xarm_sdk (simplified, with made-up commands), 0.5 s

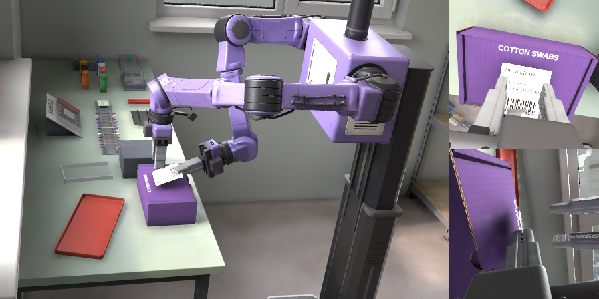R 497 6 114, 93 27 -25, 25 5 97, 0. L 563 11 150, 0 0 -100, 7 -100 0, 40. Base. Camera 754 1572 1011, -21 -86 -46, -98 18 11
right.set_servo_cartesian([497.2, 5.7, 114.2, 104.7, -1.3, 105.8])
right.set_gripper_position(2)
left.set_servo_cartesian([563.4, 11.1, 150.3, -179.9, -0.2, 3.7])
left.set_gripper_position(360)
base.move(0.0, 0.0, 0.0)

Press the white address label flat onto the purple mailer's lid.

right.set_servo_cartesian([498.1, 7.4, 94.3, 104.6, -1.3, 105.8])
right.set_gripper_position(0)
left.set_servo_cartesian([560.6, 11.2, 100.9, -179.9, -0.2, 3.7])
